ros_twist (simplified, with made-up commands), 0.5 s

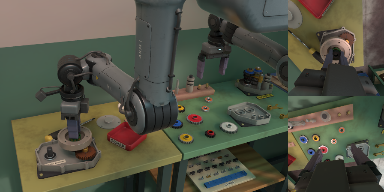R 428 -221 156, 0 0 -100, 0 -100 0, 94. L 319 350 90, 0 0 -100, -90 43 0, 23. Base. Camera -480 511 682, 78 -38 -50, -41 -91 5

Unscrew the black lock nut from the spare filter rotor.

right_twist: {linear: {x: 0.000, y: 0.000, z: 0.000}, angular: {x: 0.00, y: 0.00, z: 0.00}}
right_gripper: {position: 0.094}
left_twist: {linear: {x: 0.000, y: 0.000, z: 0.000}, angular: {x: 0.00, y: 0.00, z: -0.01}}
left_gripper: {position: 0.038}
cmd_vel: {linear: {x: 0.000, y: 0.000}, angular: {z: 0.000}}
